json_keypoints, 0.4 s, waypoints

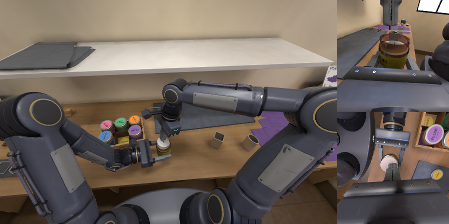R 328 -25 191, -9 23 -97, 94 34 0, 0. L 318 -36 104, 15 -98 -14, -99 -16 0, 66. Base. Head -8 46. Camera 52 -11 635, 68 -9 -73, -13 -99 0
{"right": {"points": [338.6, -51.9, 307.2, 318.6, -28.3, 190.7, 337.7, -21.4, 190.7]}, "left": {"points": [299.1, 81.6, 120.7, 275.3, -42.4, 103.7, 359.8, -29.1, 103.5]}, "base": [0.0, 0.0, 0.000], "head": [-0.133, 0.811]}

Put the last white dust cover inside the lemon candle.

{"right": {"points": [338.3, -53.8, 303.2, 318.5, -30.3, 186.7, 337.3, -23.4, 186.7]}, "left": {"points": [299.5, 81.1, 120.0, 280.2, -42.1, 103.7, 354.8, -30.6, 103.5]}, "base": [-0.2, -0.1, 0.000], "head": [-0.131, 0.811]}
